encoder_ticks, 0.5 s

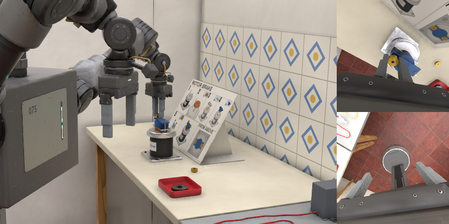R joints 141 10 -93 118 -67 47 -150, 342 -42 336, 0 0 -100, -6 -100 0, 110. L joints 148 58 86 59 59 47 17, 149 856 168, 0 0 -100, 87 -50 0, 23. Torso joints 707. Camera 785 -1153 621, -28 94 -21, 96 29 1
3655,2167,992,3392,1282,2579,337,110,3733,2711,3024,2723,2715,2583,2246,23,707

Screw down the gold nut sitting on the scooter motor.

3654,2167,993,3395,1283,2577,340,110,3668,2735,2978,2663,2850,2522,1609,11,708
